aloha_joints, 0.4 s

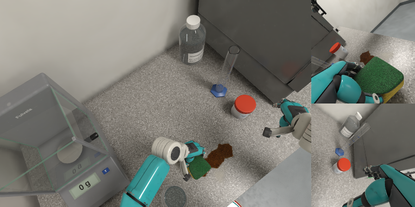R joints 119 4 -89 81 -102 88 -102, 379 63 217, 0 0 -100, 100 0 0, 63, tips 10 -8 81, 14 69 82, 3 70 83, -8 70 80, -19 69 68. L joints 113 89 -119 110 117 -60 -33, 272 242 58, -25 -11 -96, -65 76 8, 45, tips 12 2 82, 14 -54 83, 2 -53 83, -9 -50 80, -19 -50 72. Torso joints 391. Camera 186 273 697, 37 19 -91, 18 -97 -13
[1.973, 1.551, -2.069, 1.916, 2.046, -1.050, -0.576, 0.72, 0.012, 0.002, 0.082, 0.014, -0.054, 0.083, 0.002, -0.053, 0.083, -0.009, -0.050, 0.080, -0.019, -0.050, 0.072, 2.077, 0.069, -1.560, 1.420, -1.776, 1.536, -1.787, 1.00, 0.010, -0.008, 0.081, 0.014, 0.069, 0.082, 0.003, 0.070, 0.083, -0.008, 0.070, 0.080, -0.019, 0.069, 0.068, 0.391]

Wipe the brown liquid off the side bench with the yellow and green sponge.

[1.857, 1.513, -2.132, 1.874, 2.260, -1.017, -0.712, 0.48, 0.010, -0.002, 0.082, 0.014, -0.052, 0.083, 0.003, -0.051, 0.082, -0.009, -0.047, 0.080, -0.019, -0.049, 0.072, 2.077, 0.069, -1.561, 1.420, -1.776, 1.535, -1.788, 1.00, 0.010, -0.008, 0.081, 0.014, 0.069, 0.082, 0.003, 0.070, 0.083, -0.008, 0.070, 0.080, -0.019, 0.069, 0.068, 0.391]
